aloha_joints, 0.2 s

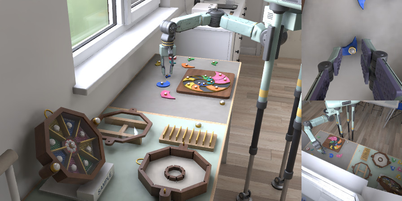R joints -18 98 -91 88 -82 90 -55, 488 500 39, 0 0 -100, 33 94 0, 30. Torso joints 571. Base. Camera -1047 1415 756, 79 -42 -45, -47 -88 0
[-0.315, 1.716, -1.580, 1.535, -1.423, 1.566, -0.956, 0.25, 0.571, 0.000, 0.000, 0.000]

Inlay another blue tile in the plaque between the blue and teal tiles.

[-0.315, 1.705, -1.591, 1.539, -1.435, 1.554, -0.954, 0.25, 0.571, 0.000, 0.000, 0.000]
